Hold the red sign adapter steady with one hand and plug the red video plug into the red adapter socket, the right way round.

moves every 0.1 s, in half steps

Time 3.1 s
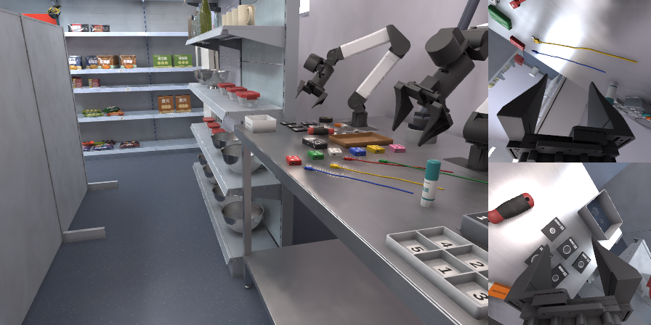C517 R560546604443575465418453532075 L597548453436576490551533420075

R500500500500500500479 L500500500500500500460
R489496488508488509500 L495500507497506503460
R472490472523468522500 L491502517493518507460
R460488447534448534500 L486504526490526509481
R454488431543432542500 L481506533488532511500
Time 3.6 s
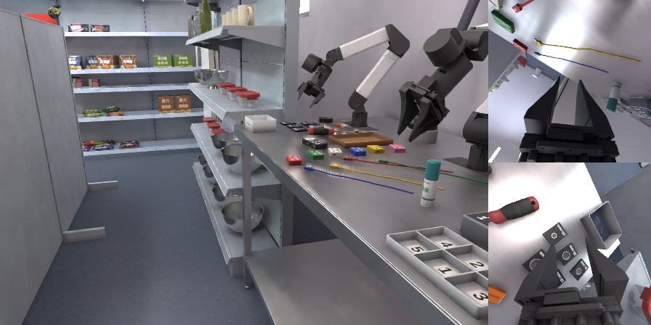C517 R559547597446574460416448517054 L596548455435575492546531417032

R449486420546424547500 L481512536488534511500
R445484410547418552500 L480520537490534507500
R444488400546414556500 L477522540490536507500
R446490393544412557500 L477518543490538507500
R450494391541412557500 L475518547488540508500
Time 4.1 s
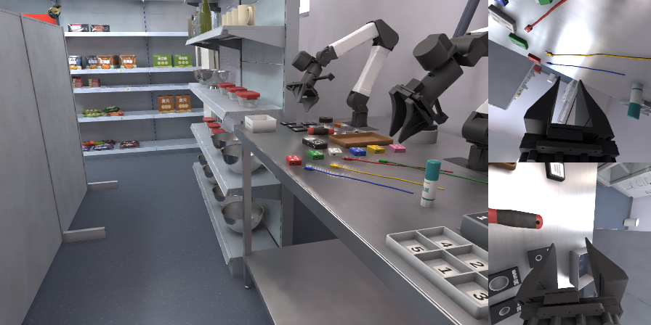C517 R554548578453572449435433464054 L593551461432574501529527408032

R453498392538410557500 L475516550487544509500
R453500392535410560500 L475518553487546509500
R454504390534410561500 L473520554487546509500
R459504383530408562500 L475522555485546511500
R463502379524406562500 L475522555485548511500
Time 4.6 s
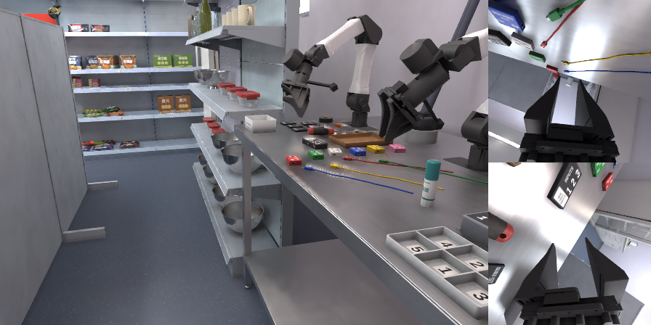C517 R550549556465571438484431430054 L590553471431571512504520402032

R470504381520404560500 L476520554485548511500
R478512387519404556500 L475520553485546511500
R484516390517402555500 L472514553487546512500
R488520392516402553500 L469506552488544514500
R491522392513402553500 L465496551489542515500
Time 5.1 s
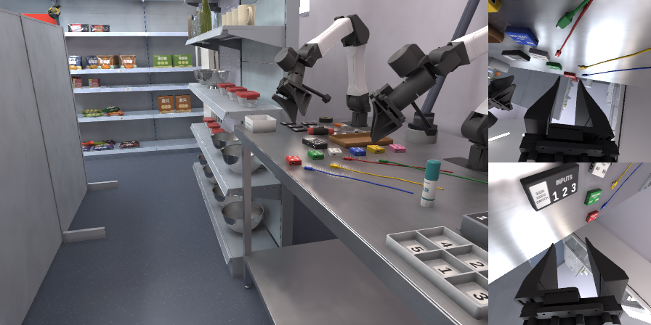C517 R545551535478569431544443430054 L586555479432570523479512403032

R491526392510400553500 L461488549489540518500
R491528392507400553500 L460484548489538518500
R491528392506400554500 L458484546489536518500
R491530395505402553500 L458484543492534518500
R495532399503404551500 L460488542494530517500
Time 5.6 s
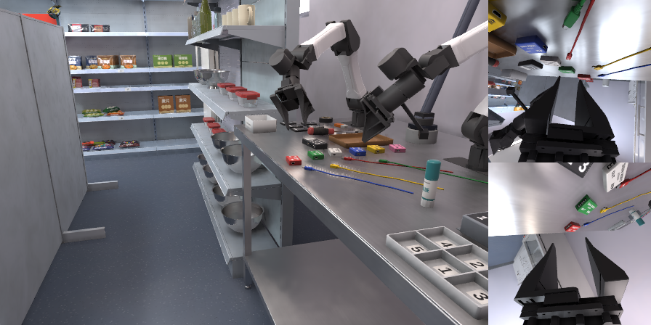C517 R541554514495567426588468464054 L583557486435569531461505408032

R496538406502408547500 L463492539495528515500
R500542414502416541500 L463494539497524514500
R502544419503428536500 L472506531495520510500
R502542422502442528500 L483522520494514505500
R499542433500458524500 L492530510496508501500
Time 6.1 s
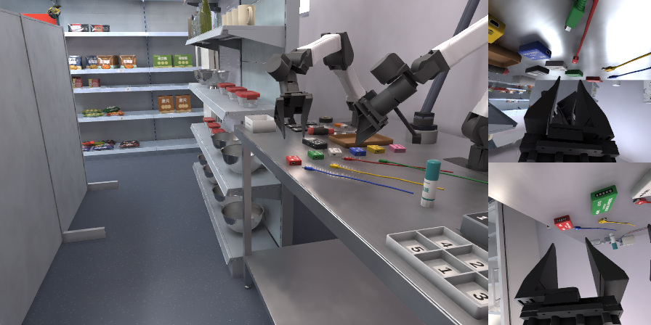C517 R537558496507567426600493503054 L581560490437570535452501413032

R490544447500474521500 L497532503494502500500
R489542467504486516500 L500530497496500498500
R491536481504492510500 L503526497
hold
hold
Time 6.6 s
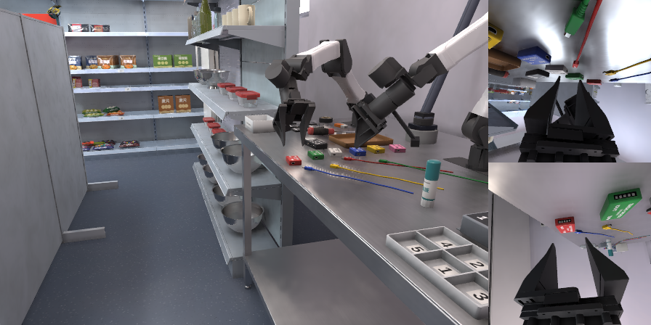C517 R536562492508567426599500511054 L580563491438570535451501413032

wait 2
R496518496503500503500 L500516497497498500500
R493532501507506496500 L489522494500492500500
R491548505510512488500 L475528490501486501500
R494564500513512485500 L468538494503484503500
R499574493 L469544499
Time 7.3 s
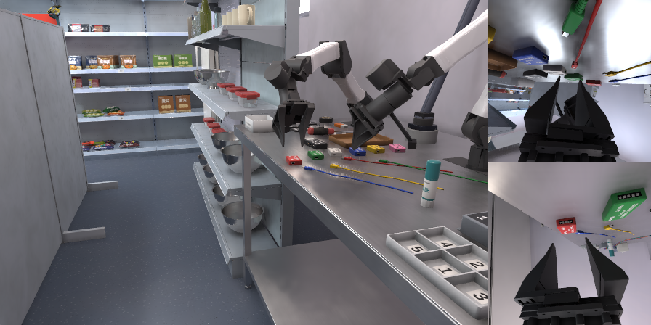C517 R535563491508567427600499509054 L578565491437570534453501412032

R496572484510508491500 L474546502501488501500
R492564480506508497500 L483546502
R498562486506506497500 L490542501500492500500
R507566493509504495500 L499538501499494499500
R509564498509504495500
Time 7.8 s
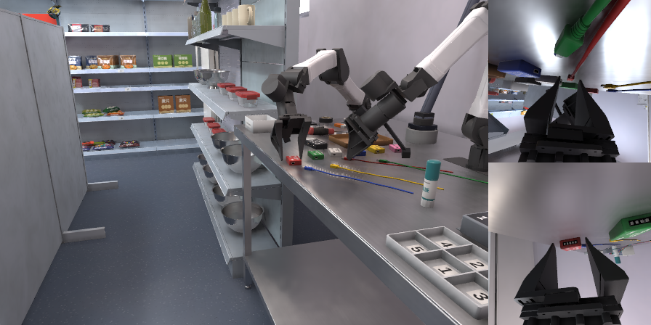C517 R534572490509570429600494507054 L576572491436570533457502410032

R511570503513504494500 L501520499
R514576509515504492500
R516582515517504492500
R516584515
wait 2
R516582515516504491460 L503516497499498499468
R516582515516504491460
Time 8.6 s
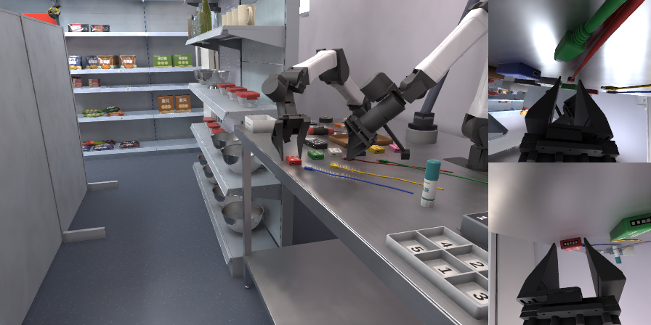C517 R534572490508570429600495506039 L575572491436570532457502410019

R519582515517504489460 L503516497
R522582515517502489490
R522582515517502489490
R522582515517502489490
R522566518515500489500 L503506497497500497500
R520536522510494493500 L500486497499508499500
R519506526504488496500 L496466496500514500500
R516474532500484497500 L492446497500522500500
R514454533497480500500 L480442496503532500500
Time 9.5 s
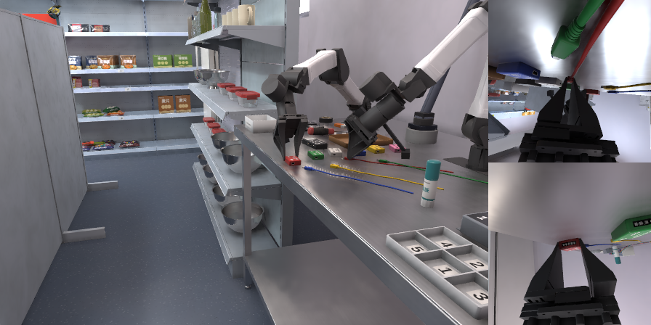C517 R533572490508569428600496508034 L575571490438571534455502411010

R514440533494476503500 L463454495504542499500
R508440533493474504500 L451474491506550497500
R506450533493474504500 L444496486506556495500
R506476533496474501500 L446510482507558493500
R507508531499476496500 L449508479509560495500
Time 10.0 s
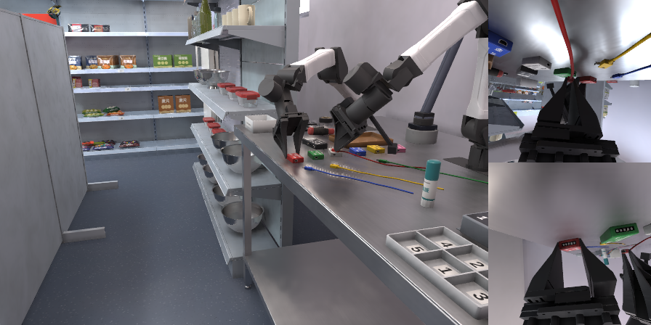C517 R535571496517570431598495519034 L563565486445569547437503422010

R504520526500480494500 L446500479510560496500
R502522517 L444496478510558499500
R506540522505490493500 L446500479510556499500
R516570532516494488500 L453506481510550496500
R523590544525498486500 L453510484509544495500
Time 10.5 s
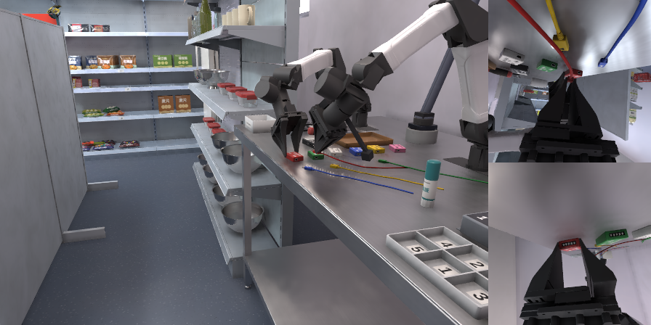C517 R535572499522570432597495526034 L548564480459567562418503443010

R531610555533500483500 L447512486507534499500
R542634570545502478500 L452514498506528500500
R553660585554504476500 L468520516506522497500
R557670592559504473500 L488524525506518495500
R555670593 L502522526
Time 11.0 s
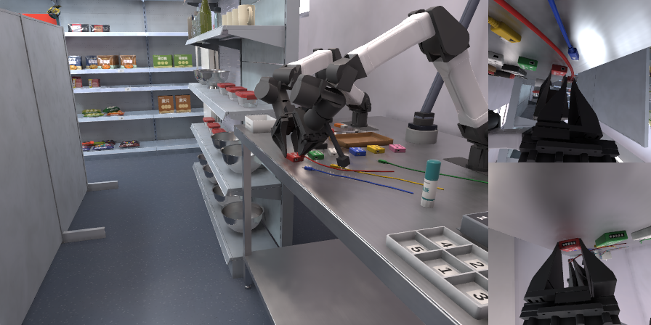C517 R535573499522571433596495526034 L538565478467566567410501455010

hold
hold
hold
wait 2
R552668593 L491494511498498504500
R555670593 L485486511495494510500
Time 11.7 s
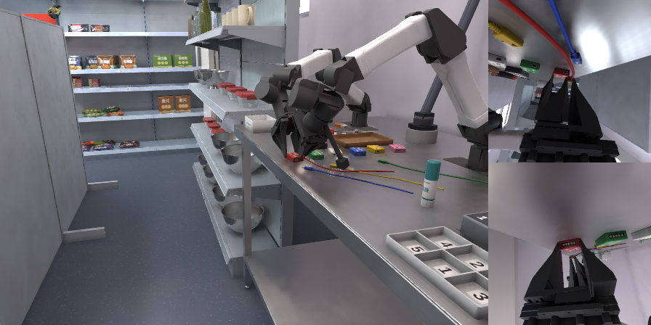C517 R536573499522571434596494526034 L539566479470567568410503457010

R557670592 L485488516494490511500
R559672592556504473500 L491498517494490508500
L499516517494492503500
R562674592558504472500 L501532513496494498500
L500536508496496496500
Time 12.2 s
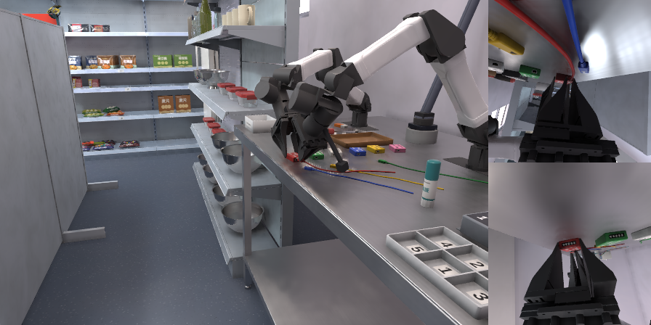C517 R536573499522571433596495526034 L539570483469567567411503455010

L498534507
L487520509497498500500
L478510515498500504500
L478506523501502504500
L479506527504504504500
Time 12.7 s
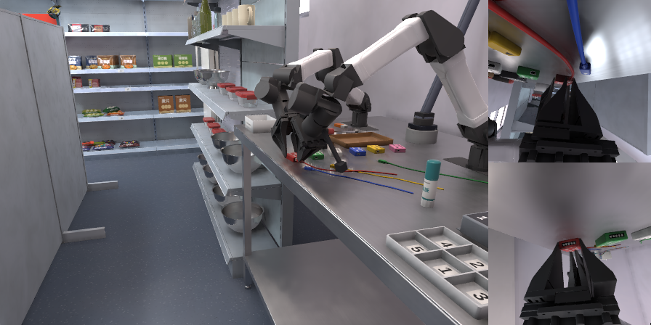C517 R536573499522571434596495526034 L539571484468568567411503454010

L489516532504504502500
L497528532504504499500
L501534531504504496500
L504538529503504494500
R560674589556502473500 L507542529
R558674585555502474500 L510536529
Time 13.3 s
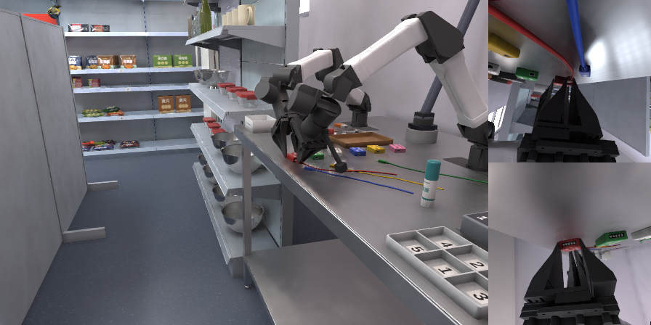C517 R536573499522571433596495526034 L539572484468568566411504454010

R558676582554502476500 L505508536506506500500
R556676579552502477500 L504476543508508506500
R555678575551500478500 L508470547510508505500
R553678573 L516472550511510503500
R552678569549500480500 L526476555513512499500
R551680565548500481500 L534482558513516494500
R548680562546498482500 L540492564516524488500
R547682557545498484500 L539502570519532485500
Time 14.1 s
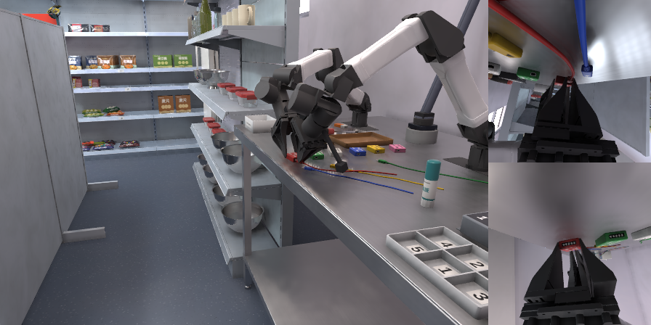C517 R536573499522571433596495526034 L539571485468568566411503454010

R547682555543498485500 L524500568517534489500
R544684552 L507496567516532494500
R544684552542498486500 L504494567516528496500
hold
hold
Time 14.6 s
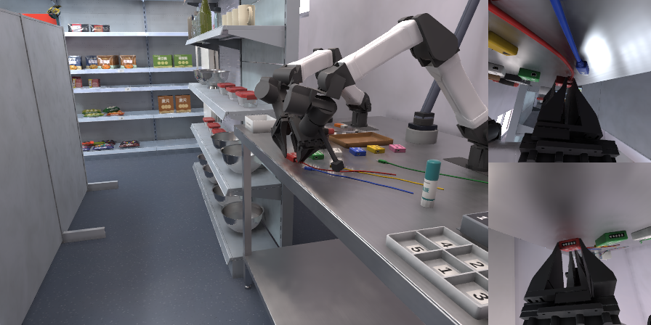C517 R536573499522571433596495527034 L539571485475570567408504462010

hold
L493466566519518515500
L483446567521520526500
L488458573526522520500
L496474579528522510500
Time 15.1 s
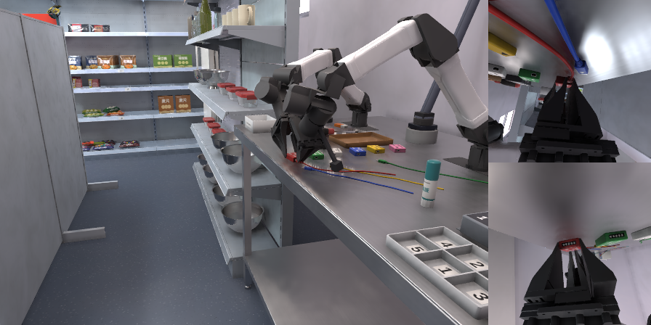C517 R536573499522571433596495527034 L539571485475570567407503463010

L494476576531520504500
L489474575534520504500
L486470586537522505500
L484458601541526512500
L481430625543532526500
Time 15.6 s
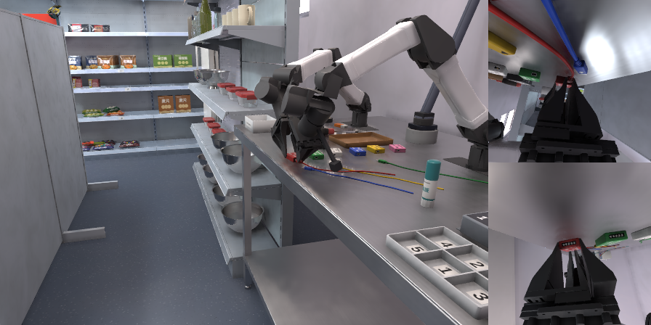C517 R536573499522571433596495527034 L539571485477570568407505464010

L479406652548538538500
L479408670555542537500
L483418686561546531500
L487420691564548528500
L491420692565550527500
L490422688562548527500
L489422681558546528500
L489402681558542531500
L486382681559540538500
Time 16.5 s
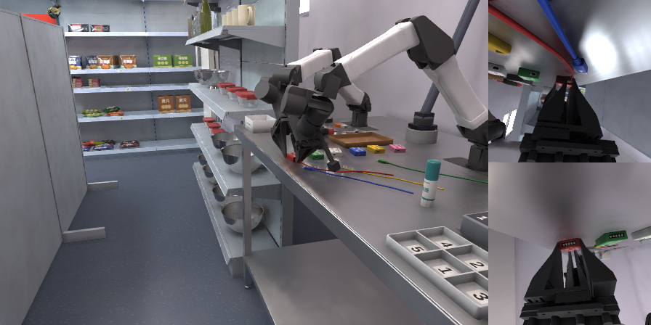C517 R535573499522571433596495526034 L538571487478569569406504466010

L489374678565540538500
L492370675568540539500
L494370671568542539500
hold
hold
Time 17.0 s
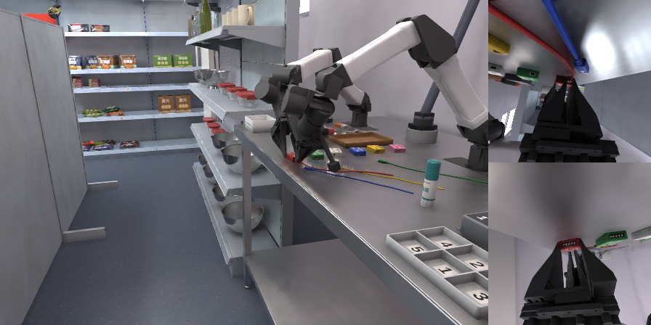C517 R535573499522571433596495526034 L538571487476568569407503465010

R546680553 L491386644555536534500
R544674554543498485500 L488400617547530530500
R544670557 L483416588536522527500
R542666561545500484500 L482430560524516524500
R541658566 L487448531515508516500
R539648570545502481500 L496464501505500509500
R538638574545504481500 L504476478499496501500
R537632580546506479500 L512486459492492497500
R537630580 L512488457492492497500
hold
L513486464
hold
R538626574545504481500 L513486467
R526596558535504485500 L510488475494496497500
R512560537522502491500 L505490485496498498500
R503522519510502496500 L500490494499500501500
R496490501500500500522 L497492500500500503520
R496484498499500501500 L496492501
hold
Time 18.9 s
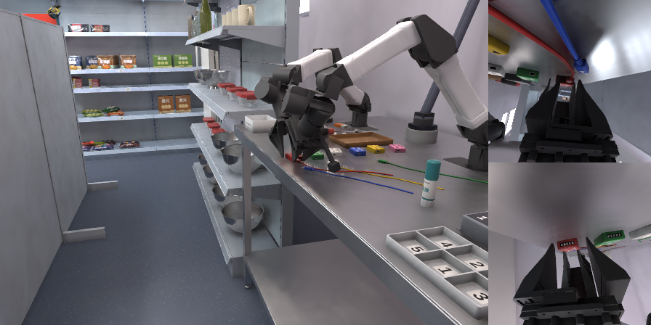C517 R535572499523570433596494526056 L538571485475569568407502463030

R489488497
R489482499 L499486499500500503500
R491448511497500506500 L506454489501502504500
R493414525496498504500 L517418480503504503500
R497392541497498503500 L524392473
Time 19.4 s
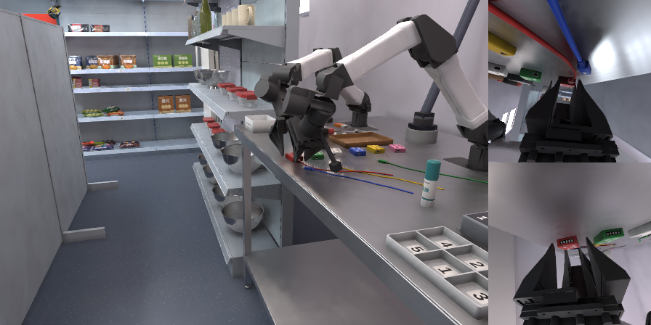C517 R535570500523571433596493526056 L539571484477570568407505463030

R495372551497498503500 L524368467
R496382552500498497500 L520356468
R502408550503498492500 L521362473
R498428537500498494500 L515382478505502509500
R496456522497498497500 L509404481504502510500
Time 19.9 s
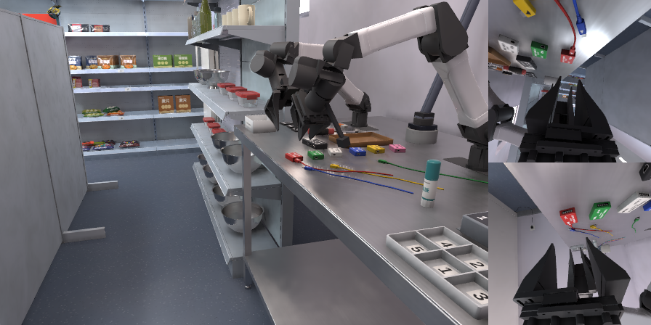C517 R532551506520570431597497525056 L540552478474569568407501463030

R501496516500498494500 L506428486
R502522511
hold
hold
hold
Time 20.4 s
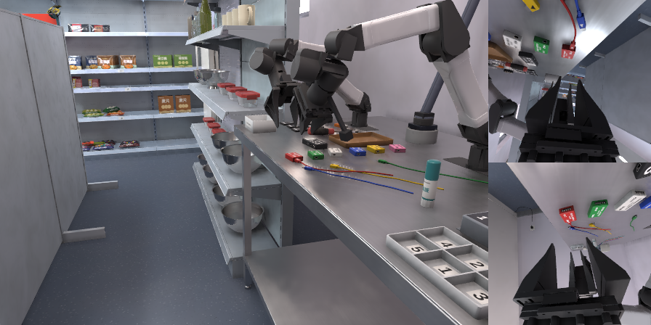C517 R532551508521570432597495525056 L541549476474569568407501463030

hold
hold
hold
L499464501
hold
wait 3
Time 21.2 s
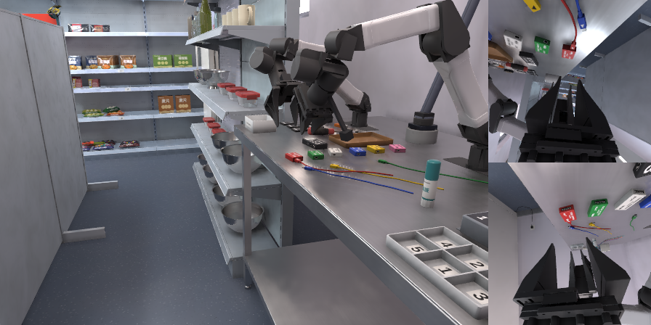C517 R532550508521570432597495525056 L541549476474569568407501463030

hold
hold
hold
hold
hold
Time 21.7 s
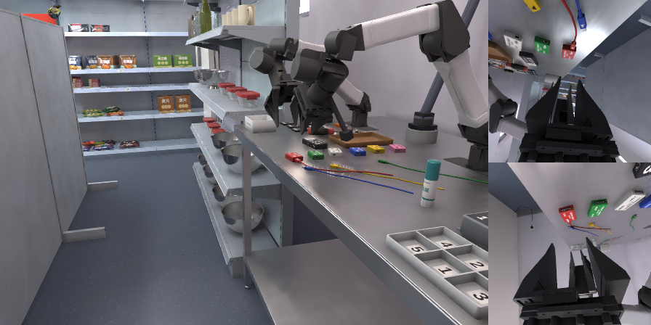C517 R532550508521570432597495525056 L541549476474569568407501463030

done
